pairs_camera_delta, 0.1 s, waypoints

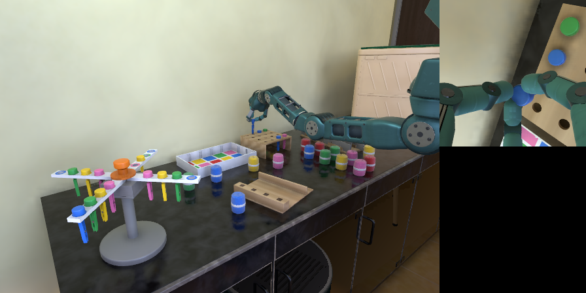R 163 -143 1397, -19 55 81, 29 82 -49, 13, tips 0 -9 147, 16 9 151, -15 9 151. Base. Camera 475, -4 -95 -32

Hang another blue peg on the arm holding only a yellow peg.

position x=-4 y=-14 z=-8 rotation rx=+0.0 ry=-0.5 rz=-0.4 grip=-13 thumb thumb_x=+0 thumb_y=+0 thumb_z=+0 index index_x=-13 index_y=-8 index_z=-7 middle middle_x=+13 middle_y=-7 middle_z=-7 | base forward=+0 left=+0 turn_left=+0.0
